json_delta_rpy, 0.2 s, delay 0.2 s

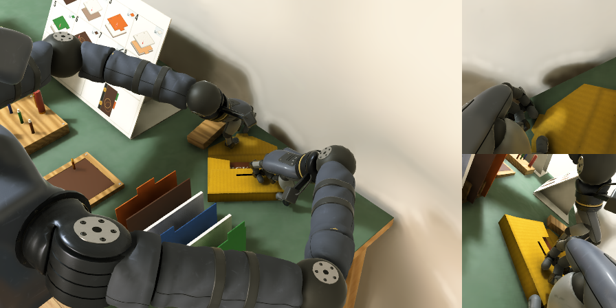R 552 -147 16, 1 23 -97, 2 97 23, 24, tips 17 20 106, 16 73 107, 6 43 74, -10 40 66, -21 39 59. L 645 24 -2, 4 0 -100, -99 -16 -4, 15, tips 18 -26 106, 17 -69 108, 6 -43 74, -10 -40 66, -22 -39 60. Camera -185 -735 1033, 52 50 -69, 68 -73 -1

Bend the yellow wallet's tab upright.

{"right": {"position": {"x": 0.0, "y": 0.1, "z": 0.0}, "grip": 0.24}, "left": {"position": {"x": 0.0, "y": 0.1, "z": 0.0}, "grip": 0.12}}
